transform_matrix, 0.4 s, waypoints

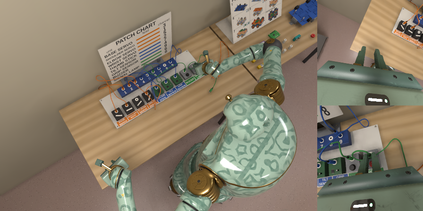R 456 -359 66, 63 -20 -75, -31 -95 0, 11. L 415 397 250, 50 -5 -87, -10 -100 0, 26. Base. Camera 161 393 1412, 21 -28 -93, -78 -62 1
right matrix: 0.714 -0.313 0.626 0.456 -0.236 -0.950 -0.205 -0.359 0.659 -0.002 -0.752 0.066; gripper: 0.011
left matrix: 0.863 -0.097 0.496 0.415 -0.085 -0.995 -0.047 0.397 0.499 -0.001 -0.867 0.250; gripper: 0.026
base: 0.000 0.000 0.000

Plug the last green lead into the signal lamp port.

right matrix: 0.725 -0.311 0.614 0.464 -0.236 -0.951 -0.203 -0.361 0.647 0.002 -0.763 0.065; gripper: 0.000
left matrix: 0.861 -0.090 0.501 0.415 -0.080 -0.996 -0.041 0.397 0.502 -0.004 -0.865 0.249
base: 0.000 0.000 0.001
